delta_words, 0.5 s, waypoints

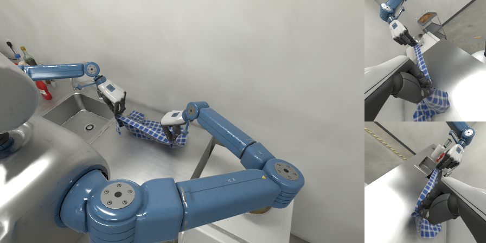R -33 859 707, -1 100 2, -89 -2 45, 0, tips 22 55 177, 34 67 177, 7 66 176, -14 61 80, -31 59 72. L -365 856 886, 0 100 0, -89 0 45, 0, tips 20 -53 177, 34 -68 177, 8 -70 178, -14 -61 79, -31 -60 72. Camera 1149, 2 72 69, 100 -3 0

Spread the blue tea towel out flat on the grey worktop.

R left 25 down 63 near 62 tipaway 0t504534485i495487494m500488493r500500500l501500500 L left 27 down 62 near 63 tipaway 0t505464485i494515494m499515491r500500500l501500500
